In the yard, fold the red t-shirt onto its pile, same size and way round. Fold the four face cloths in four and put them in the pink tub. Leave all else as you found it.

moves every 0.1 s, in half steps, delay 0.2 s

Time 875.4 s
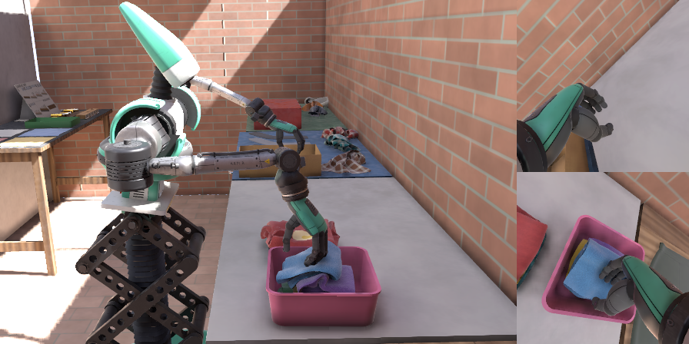C515 R519620514464593511589537473040t515519624i521574626m504574625r488575621l473577609e430564505 L528609721522597495405523522033t515477624i521430625m504429625r488429621l473427609e421538757

hold
R504500498
Ri500501499
R502500499
hold
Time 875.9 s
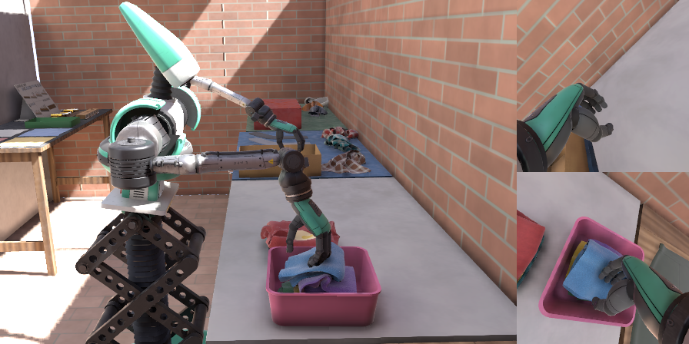C515 R521620514464593511589537473040t515519624i521574626m504574625r488575621l473577609e432563505 L528609721522597495405523522033t515477624i521430625m504429625r488429621l473427609e421538757

Rm500501500
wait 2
Rm500502501
Ri500501501
R500496500
R500486500
R500476500501500497500i500501500
R500468500500500496500
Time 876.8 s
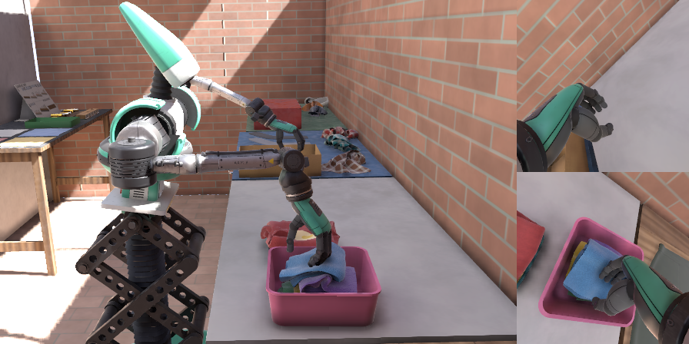C515 R521619514464593511589537473041t515519624i521574626m504575626r488575621l473577609e432563505 L528609721522597495405523522033t515477624i521430625m504429625r488429621l473427609e421538757

R500464500497500495500i500500499m500500499
R498464501497500493500m500499499
R494466501497500490500i500499500
R488468499496498487500
R482470500494498483500
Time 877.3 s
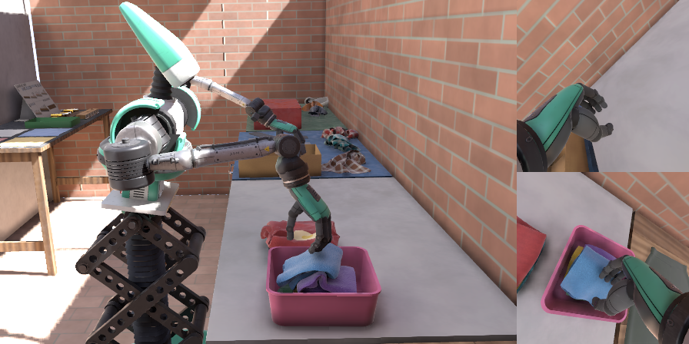C515 R521611514469595510591532472041t515519624i521575625m504575625r488575621l473577609e430563505 L528609721522597495405523522033t515477624i521430625m504429625r488429621l473427609e421538757

R478470500494496478500
R473472500494496474500
R467476501492494470500e430554512
R463480502491494469500
R466484503492494470500
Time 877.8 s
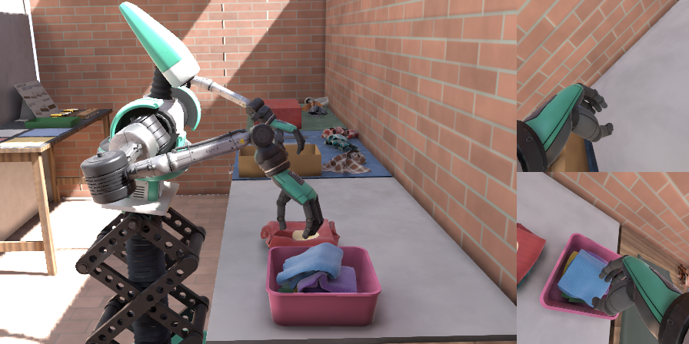C515 R517604513488599504596513474040t515519624i521574625m504575625r488575621l473577609e419570505 L528609721522597495405523522033t515477624i521430625m504429625r488429621l473427609e421538757

R469488500494494474500
R475492499496494478500
R482496500497496486500
R491500500499498494500
hold
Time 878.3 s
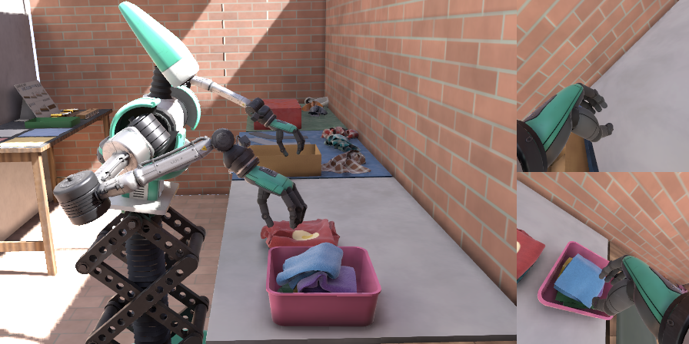C515 R510600514512599498597488479040t515519624i521574625m504575625r488575621l473577609e402583511 L528609721522597495405523522033t515477624i521430625m504429625r488429621l473427609e421538757

R500500500
hold
R498498501t500495500i500505500m500504500r500505500l500505500 L499498498t500505500i500495500m500495500r500495500l500495500
R496494500t500490500i500511500m500510500r500511500l500510500 L496492497t500510500i500490500m500490500r500489500l500491500
R494488501t500485500i500515500m500515500r500515500l500513499 L494486496t500515500i500485500m500485500r500486500l500485500
R491484500499498498500t500483500i500517500m500517500r500516500l500514497 L490482494t500517500i500483500m500483500r500484500l500487499
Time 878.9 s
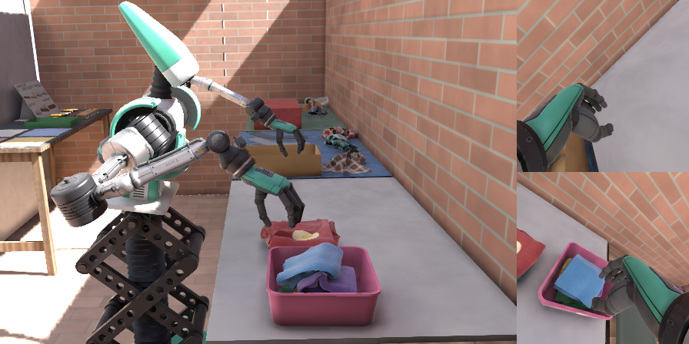C515 R509600514514599498597486479045t515517624i521577625m504577625r488577621l473580609e400585512 L528608721522597495405523522038t515479624i521427625m504427625r488426622l473424609e421538757

R489484501t500484500i500514500m500515500r500515500l500512496 L489480492500498500500t500518500i500483500m500483500r500484500l500488497
R489482501i500509500 L489476492t500514500i500487500m500487500r500487500l500491496
R489480501500498500500 L489476492499498498500r500491500l500492497
R487480502 L489476492r500496500l499493497
R487478502499498498500l499501500e497510504 L488476490m500499500l499495498
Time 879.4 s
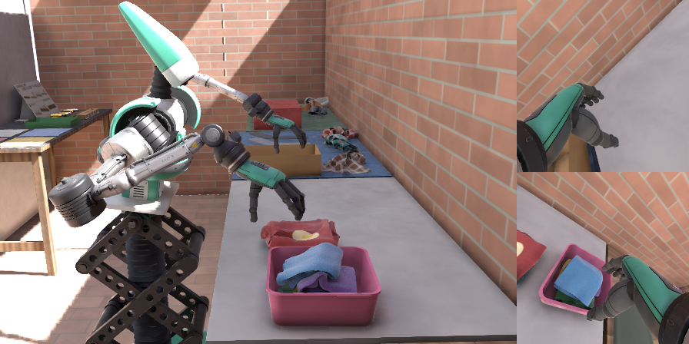C515 R506596514515599497597485480089t515495624i521599626m504598625r488599621l473599605e398585512 L526603719523597495405523521087t515504625i521402626m504403625r488403622l473407608e418534756

R489478501499498498500e504510503 L488476490500498500500
R489480501 L489476492
R489480501500498500500 L488476493l500499499
R487480502 L488476493499498498500
R487478502500498500500 L488476490
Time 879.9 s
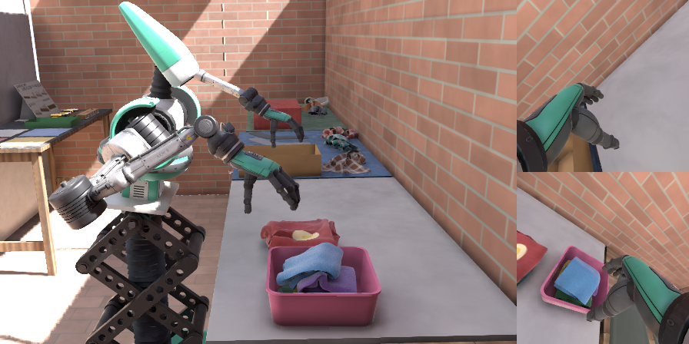C515 R504591514516599497597484482090t515494624i521599626m504599625r488600621l472599605e398587513 L523597717523597495405524520090t515506624i521401625m504401625r488400622l472401605e414530753

R487480502502498499500 L488476490
R489480501501498497500 L489476492
R489480501499498498500 L489476492500498500500
R489480501 L488476490499498498500
R489480501500498500500 L488476490
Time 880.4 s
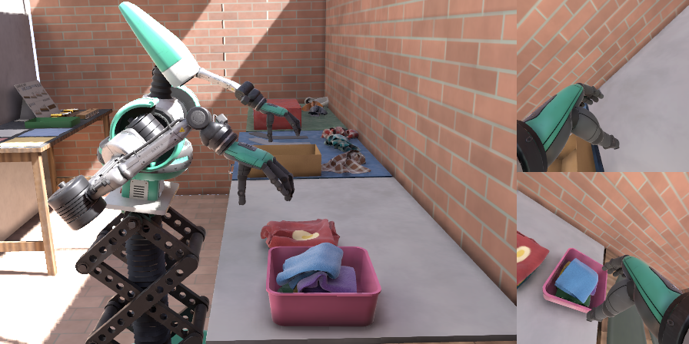C515 R501585514517599498597483484090t515494624i521599626m504599625r488600621l472599605e398587513 L520591715524597495405525519090t515506624i521401625m504401625r488400622l473404606e410527751

R490482503 L490478494
R492486502500498500500 L492482493
R494490501500498500500 L493488495500498500500
R496492500 L496492497
hold
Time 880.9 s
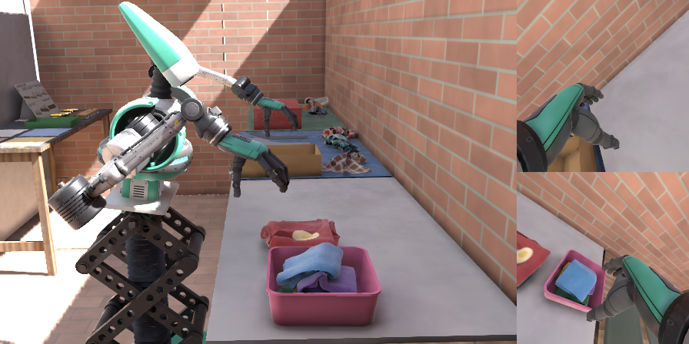C515 R498581515517598498597483485090t515494624i521599626m504599625r488600621l472599605e398586513 L517586712525597495405526518090t515506624i521401625m504401625r488400622l473404606e406525749

R500498500 L500498500
hold
hold
hold
hold
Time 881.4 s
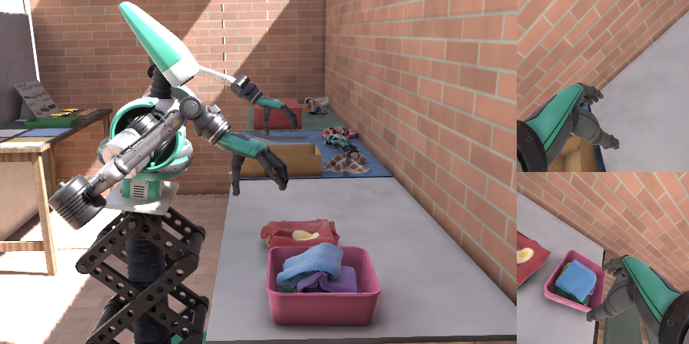C515 R498580515517598498597483486090t515494624i521599626m504599625r488600621l472599605e398586513 L517585712525597496405526517090t515506624i521401625m504401625r488400622l473404606e405525748

hold
hold
hold
hold
hold
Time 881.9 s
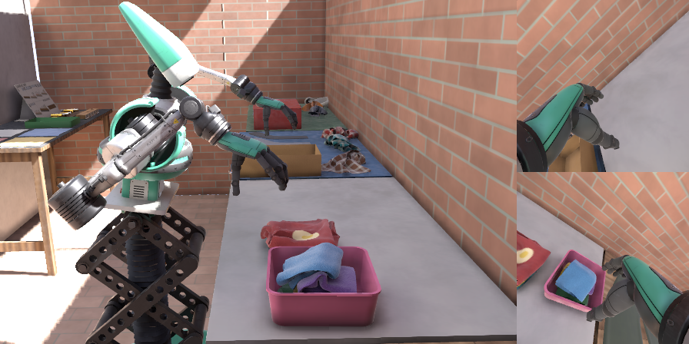C515 R498580515517598498597483486090t515494624i521599626m504599625r488600621l472599605e398586513 L517585712525597496405526517090t515506624i521401625m504401625r488400622l473404606e405525748

done
